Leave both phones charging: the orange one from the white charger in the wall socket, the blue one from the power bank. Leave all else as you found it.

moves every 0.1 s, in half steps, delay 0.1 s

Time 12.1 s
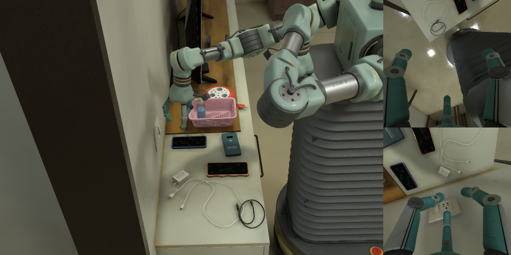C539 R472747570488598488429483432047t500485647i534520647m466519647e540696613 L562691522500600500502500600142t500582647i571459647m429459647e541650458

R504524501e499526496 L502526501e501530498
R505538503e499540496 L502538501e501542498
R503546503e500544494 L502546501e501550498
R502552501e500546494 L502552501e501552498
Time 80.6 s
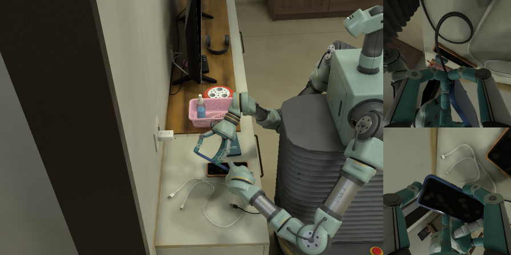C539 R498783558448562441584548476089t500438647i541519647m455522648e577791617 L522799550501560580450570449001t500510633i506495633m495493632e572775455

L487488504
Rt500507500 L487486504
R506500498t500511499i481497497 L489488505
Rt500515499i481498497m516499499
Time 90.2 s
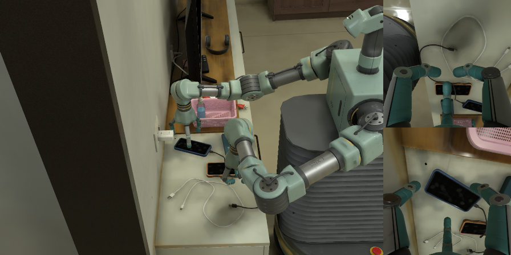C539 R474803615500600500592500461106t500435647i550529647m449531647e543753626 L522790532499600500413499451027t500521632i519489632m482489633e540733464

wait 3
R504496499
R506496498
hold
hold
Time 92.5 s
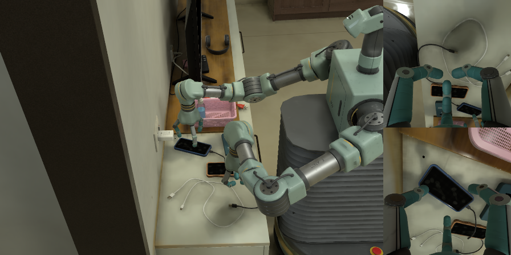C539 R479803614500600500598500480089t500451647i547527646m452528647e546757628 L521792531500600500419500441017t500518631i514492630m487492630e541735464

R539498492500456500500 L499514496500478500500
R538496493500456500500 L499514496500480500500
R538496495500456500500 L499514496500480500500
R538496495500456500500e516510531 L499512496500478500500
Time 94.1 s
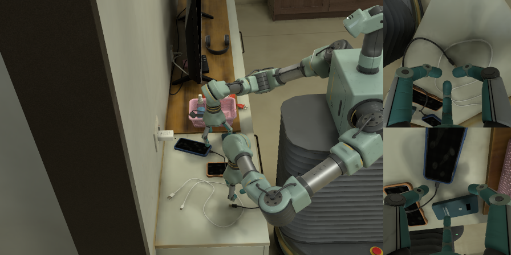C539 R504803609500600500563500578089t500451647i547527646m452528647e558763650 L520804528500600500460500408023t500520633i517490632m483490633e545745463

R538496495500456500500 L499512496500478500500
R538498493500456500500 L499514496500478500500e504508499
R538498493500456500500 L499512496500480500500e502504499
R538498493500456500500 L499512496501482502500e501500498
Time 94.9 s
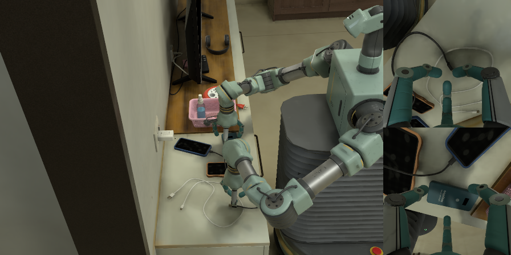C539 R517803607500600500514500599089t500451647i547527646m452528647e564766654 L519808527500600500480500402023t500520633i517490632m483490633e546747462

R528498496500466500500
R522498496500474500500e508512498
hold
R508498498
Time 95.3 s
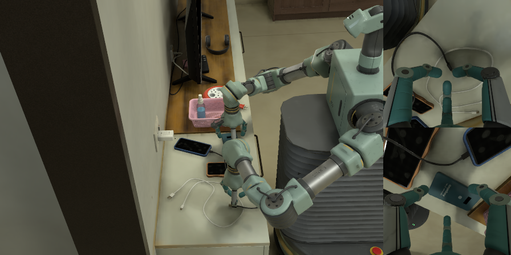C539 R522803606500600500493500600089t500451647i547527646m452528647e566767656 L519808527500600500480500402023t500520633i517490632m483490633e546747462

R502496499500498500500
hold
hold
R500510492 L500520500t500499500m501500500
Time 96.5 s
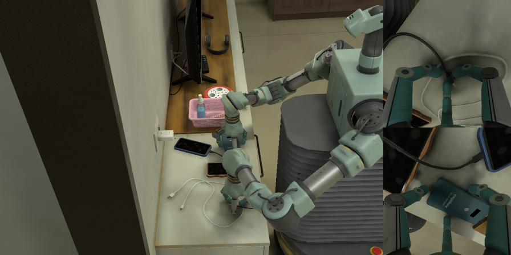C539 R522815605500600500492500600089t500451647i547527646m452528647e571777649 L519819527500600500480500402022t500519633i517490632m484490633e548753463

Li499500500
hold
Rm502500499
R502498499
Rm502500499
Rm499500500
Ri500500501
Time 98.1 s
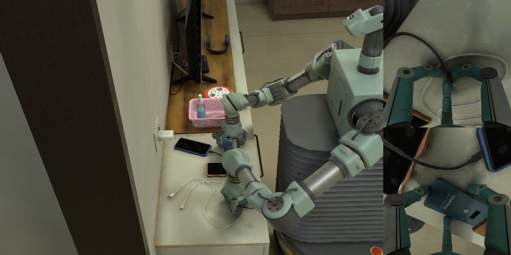C539 R522816605500600500492500600089t500451647i547527647m453527646e573778648 L519819527500600500480500402018t500517633i515491633m485491633e548752463

Ri503501499 Lt500496500i495503500m504503500
Ri501500499 Lt500496500i495503500m505502500
Ri499500500 Lt500501500m500500499
Ri498499501m500500501 Lt500499499i498501499m502501499
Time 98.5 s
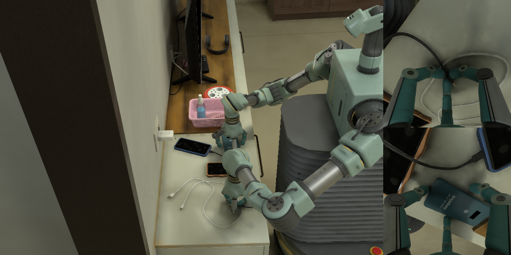C539 R522816605500600500492500600091t500451647i549528646m453527646e572778648 L519819527500600500480500402010t500513634i511494634m489493634e548752463

Ri498499501 Lt500496497i495503496m504503497
Rm499501501 Lt500494497i494503495m506504496
Lm505504497
Ri498500500
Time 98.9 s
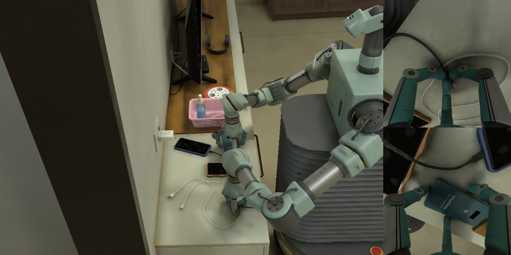C539 R522816605500600500492500600089t500451647i548527646m453527647e572778648 L519819527500600500480500402007t500513633i509494632m491493632e548752463

Ri499500500m499500499
Li497503498
Rm499500498
Rm500500499
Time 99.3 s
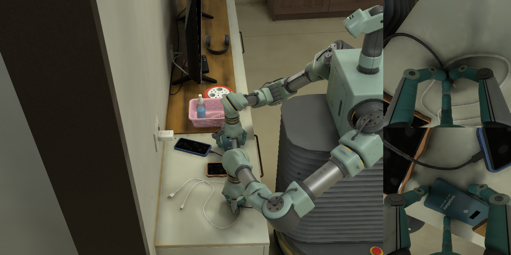C539 R522816605500600500492500600089t500451647i547527646m453527646e572778648 L519819527500600500480500402006t500513633i508494631m492493632e548752463

Ri500501501m501500500
Ri498500500m516491501
Ri480489500
hold
Rm513493499
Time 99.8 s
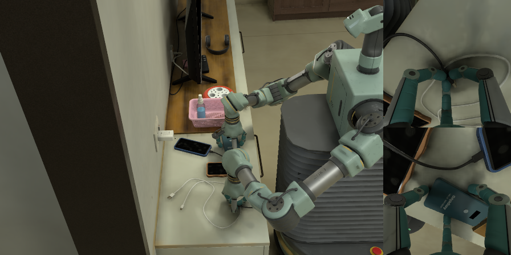C539 R522816605500600500492500600080t500451647i544526647m462522647e573778648 L519819527500600500480500402006t500513633i508494632m492493632e548752463

Rm519492498
Rt500502499i487494499
R501500498t500504499m519494497
Rt500505499i486495498
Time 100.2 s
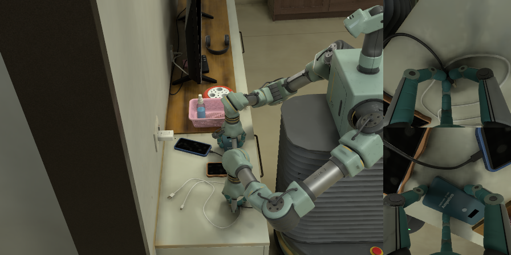C539 R522815606500600501492499600077t500450647i542522648m463518648e572778649 L519819527500600500480500402006t500513633i508494632m492493632e548752463

Rt500507499
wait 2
R501490498 L502492499
R501476498 L502486499
R499458498 L502480499
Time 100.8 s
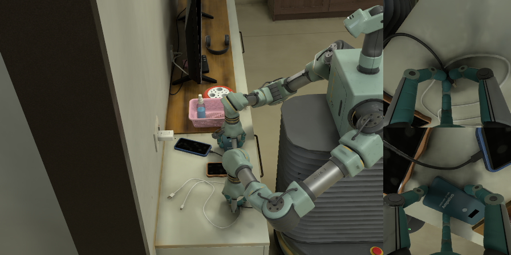C539 R522815605500600501492499600076t500451646i542522648m463519648e572778649 L519819527500600500480500402006t500513633i508494632m492493632e548752463

R501444502e473462523 L502478499
R502440501 L502472499
R502444501 L502464499
R502462499 L500460500
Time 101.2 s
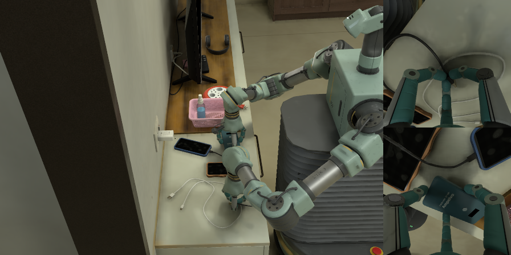C539 R522808605500600500492500600076t500451646i542522648m463519648e568772652 L520816527500600500480500402006t500513633i508494632m492493632e547751463

Rt500501501 L500462500
R502492499 L502474499
Rt500502502
Rt500505501 L502494499
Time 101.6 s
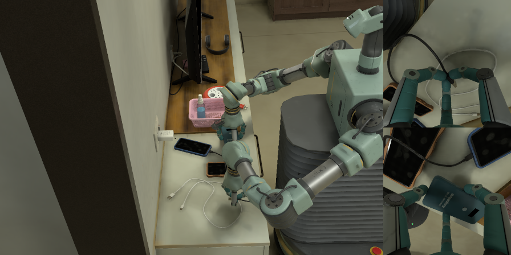C539 R522803605500600500492500600077t500449647i542521648m464518648e565768655 L519810527500600500480500402006t500513633i508494632m492493632e546747462

Rt500507500i485497498
Rt500509498
R500494500
R500480500500508500500 L499496502501508504500
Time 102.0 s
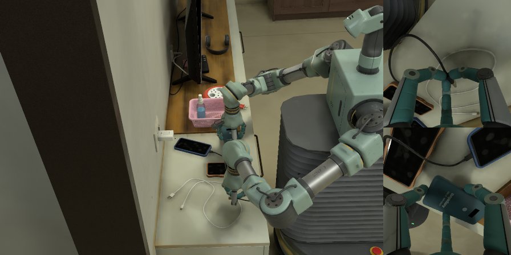C539 R522803605500600500492500600076t500451648i543521648m464519648e565768655 L519809527500600500480500402006t500513633i508494632m492493632e546747462

R500466500500518500500t500500499 L497492503504516505500
R502450499500530500500 L495490504504524507500
R503444497500540500500 L495488504505528509500
R504454493499544498500t500503500 L495490506505530509500
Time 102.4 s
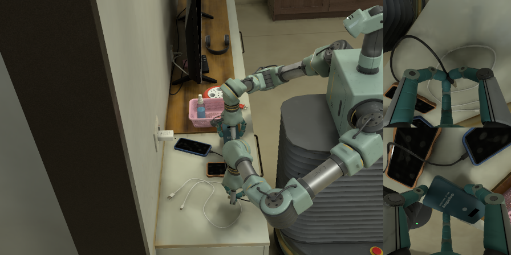C539 R522799605500600500501500600077t500450646i543521648m464519648e563763657 L519808528498600502472501404006t500513633i508494632m492493632e546746461

R503470489498544494500t500505500 L493488506505530509500
R504484486496544493500t500507501 L493488506507530508500
R504490486496546493500 L493488504507530508500
R506492484494546493500e494496495 L493490504507530508500
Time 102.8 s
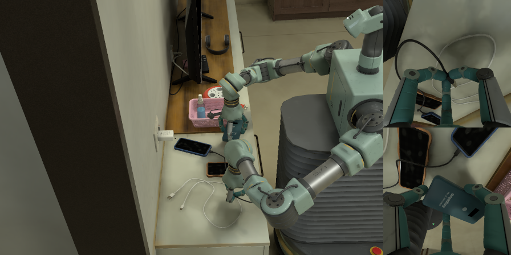C539 R522793604502600498527501596076t500450647i543521648m464518648e559755659 L517807529493600505455502411006t500513633i508494632m492493632e546745460

R506492484496544493500t500502499 L493490504505530509500
R507494483496544493500 L493490506505528509500
R506494484496544493500t500503498 L493488506505528509500
R506494484494544495500t500505498 L493488506505528509500
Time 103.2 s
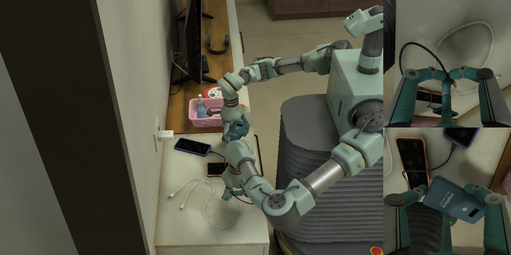C539 R523792601506600494553502585076t500450647i543521648m464519648e558754659 L516805530489599510440502420006t500513633i508494632m492493632e547744458

R506494484494544495500t500506499 L493488504505530509500
R506494484496544493500t500508500 L495488504505530509500
R506494484495546491500 L495488504507530508500
R506492484497544490500 L493490506505530509500
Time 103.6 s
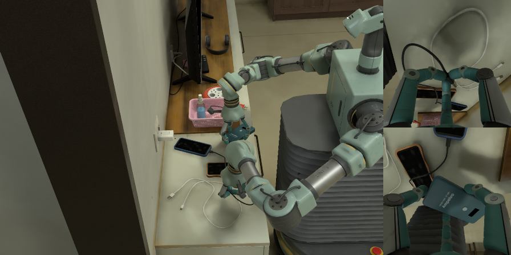C539 R524792598507599489574502567076t500451646i543521648m464519648e558752660 L514804531486598515426500433006t500513633i508494632m492493632e547743456

R506492486497544490500 L493490506505528509500
R506494486498544488500e494496495 L493488506503528511500
R506494484498544488500e496500493 L493488504503528511500
R506494484498544488500e494498493 L493488504502528514500
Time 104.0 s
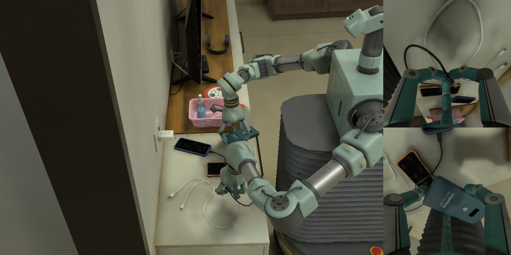C539 R525792595509598485590498544076t500451646i543522648m464519648e557751660 L513802532484596521415498447006t500513633i508494632m492493632e548742455

R506494484498544488500 L493490504502528514500
R506494484498544486500 L493490506500528515500
R504492484498542486500 L493488506500528515500
R506494484498542488500 L493488506500528515500
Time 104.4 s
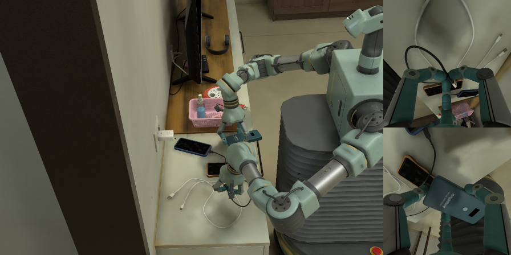C539 R526791592512597481598491519076t500451646i543522648m464519648e557750660 L511801533480595525408491462006t500513633i508494632m492493632e549741453

R506494486498544488500 L495490504502528514500
R506494486498544488500 L495490506503528516500
R506492486498544486500 L495490504501526516500
R506494484499542484500 L493490506500526515500
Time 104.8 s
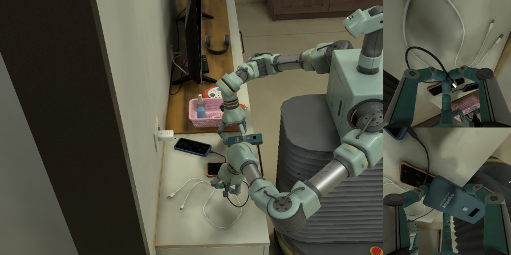C539 R526791589514596476598484492076t500451646i543522648m464519648e556749660 L510799534477593530404483478006t500513633i508494632m492493632e549740452

R506494484499542484500 L493488506500528515500
R506494484501542483500 L493488506502528514500
R506494486501538483500 L493488504502526514500
R503494491500526487500 L497492503501518510500
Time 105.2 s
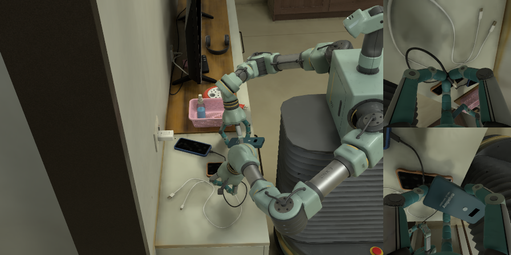C539 R527790586516595472591475467076t500451646i543522648m464519648e556747660 L508798535474590534404474495006t500513633i508494632m492493632e550739450

hold
R501496498499504498500
hold
hold
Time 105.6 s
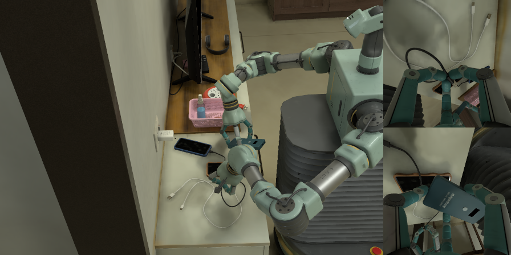C539 R527790585518594470585470457076t500451646i543522648m464519648e555747660 L508797536473589537405470502006t500513633i508494632m492493632e551739450

R503496495500514494500e501506496 L498494501500508506500
R505494490500528487500 L495492504501518510500
R506494486501540483500 L493490506500526515500
R506494484501542481500 L493488506501526516500
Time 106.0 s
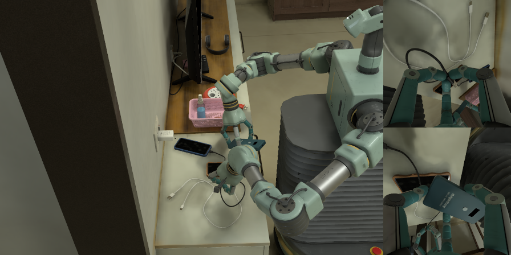C539 R528790584519593469581467451076t500451646i543522648m464519648e555747659 L507797536472588538406467506006t500513633i508494632m492493632e551739449

R506494484501542481500 L493488506499526517500
R506494484501542481500 L493488506499526519500
R506494486501542481500 L493490506498526520500
R506494486502540480500 L493490506498524520500
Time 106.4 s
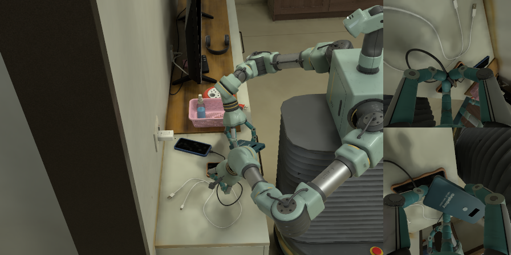C539 R529789581521591464561459432076t500451646i543522648m464519648e555746660 L506795537470585542412458521006t500513633i508494632m492493632e551738448

R506494486502540479500 L495488506498524520500
R506494484504538478500 L495488506498524520500e499490496
R506494484504540478500 L495488504498524521500
R504494484504538478500 L493490504498522521500
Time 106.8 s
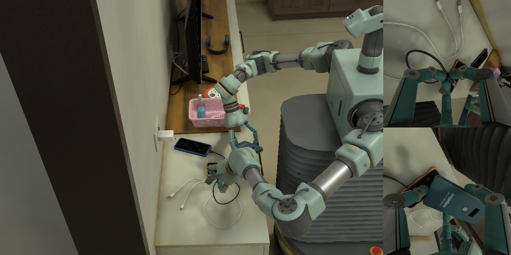C539 R530789578523589460537454419076t500451646i543522648m464519648e554745660 L504793538466582546422448535006t500513633i508494632m492493632e552737447

R504494484503538476500 L493490504498522520500
R506494484503538476500 L493488506496522520500
R506494484503540476500 L493488506496524520500
R506494486503540476500 L493490506496524522500
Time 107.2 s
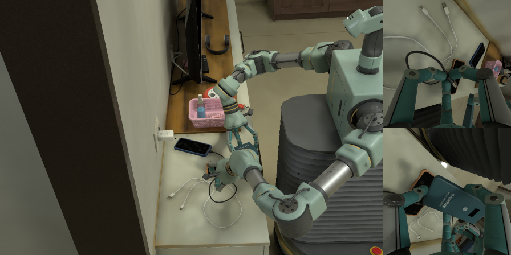C539 R530789575526587457510453412076t500451646i543522648m464519648e553744659 L503792539463579549434440546006t500513633i508494632m492493632e552736446

R506494486503538476500 L493490506498524521500
R506494486503538476500 L493490506498524521500
R506494484503538476500 L493490506498522520500
R506494486505538475500e498504494 L493490506498522520500
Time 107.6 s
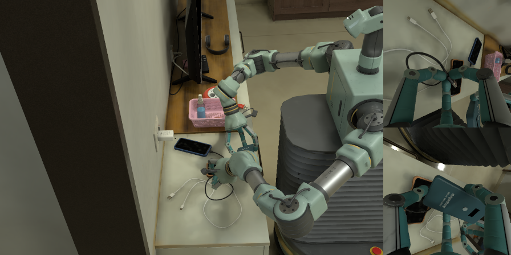C539 R531788572527584452482456412076t500451646i543522648m464519648e553743659 L501790540461575554450434556006t500513633i508494632m492493632e553735445

R506494486505536475500 L500490508498522520500
R506494484505536474500 L508490512497522518500
R506494484505534474500 L522492516498514513500
R506494484506534471500 L531494520
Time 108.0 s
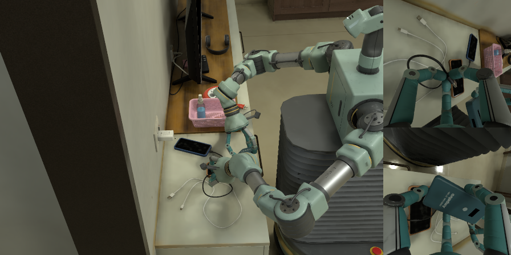C539 R532788569529581449456464418076t500451646i543522648m464519648e553744658 L501789542460571558466430563006t500513633i508494632m492493632e553735445

R506494486506534471500 L528496517501502502500
R506496486506536471500
R506494484507536473500
R506494484507534473500
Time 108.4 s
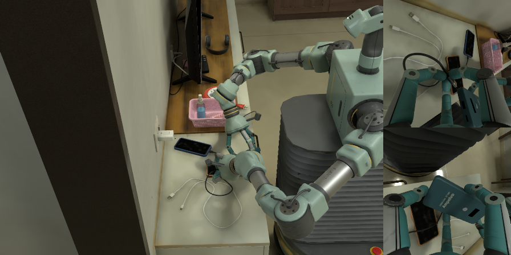C539 R533787566532578445434477429076t500451646i543522648m464519648e552743658 L505789545459570559470429564006t500513633i508494632m492493632e553736445

R506494484507534473500
R504494486505532475500
R505494490504526480500
R504496493504520484500
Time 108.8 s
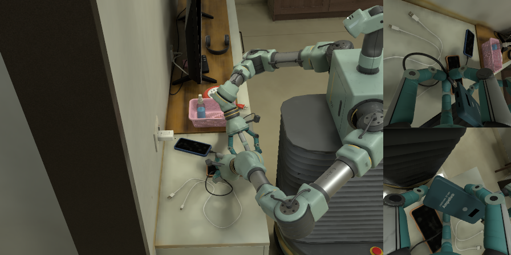C539 R533787563532575442418492444076t500451646i543522648m464519648e551742657 L505789545460570559470429564006t500513633i508494632m492493632e553736445

R503496495502512491500
hold
R502496499
hold
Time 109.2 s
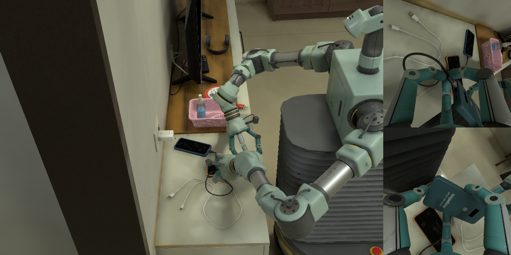C539 R534786562532573440412499452076t500451646i543522648m464519648e551741657 L505789545460570559470429564006t500513633i508494632m492493632e553736445

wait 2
R502496501500500500500
L504500501
L510504499497502497500
L514506498496502495500
L515504502496502495500
